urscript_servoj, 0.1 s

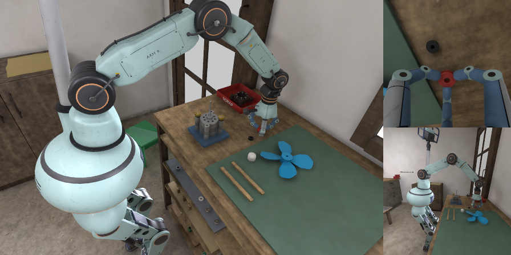R joints 13 52 76 2 45 -59, 571 -141 15, 0 0 -100, 72 69 0, 28, tips 0 -22 131, 19 11 131, -19 11 131. Torso joints 282. Base. Camera -101 -642 666, 42 65 -63, 85 -53 1
servoj([0.2305, 0.9106, 1.3263, 0.0384, 0.7790, -1.0218])
rq_move(205)
set_thumb([0.000, -0.022, 0.131])
set_index([0.019, 0.011, 0.131])
set_middle([-0.019, 0.011, 0.131])
set_torso([0.282])
set_base([0.000, 0.000, 0.0000])

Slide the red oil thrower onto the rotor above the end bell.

servoj([0.2328, 0.8232, 1.3546, 0.0364, 0.8396, -1.0209])
rq_move(232)
set_thumb([0.000, -0.018, 0.130])
set_index([0.013, 0.007, 0.128])
set_middle([-0.013, 0.008, 0.128])
